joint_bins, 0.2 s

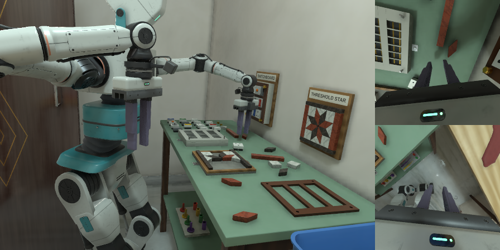R joints 137 82 -117 133 -73 100 65, 300 -330 181, 0 0 -100, -25 -97 0, 33. L joints 104 56 -118 80 100 -77 -19, 509 409 54, -1 2 -100, 64 76 0, 38. Torso joints 340. Base. Camera 593 -890 392, -27 93 -25, 95 30 6

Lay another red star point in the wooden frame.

128 128 128 128 128 128 128 66 129 118 124 116 124 117 88 75 128 128 128 128
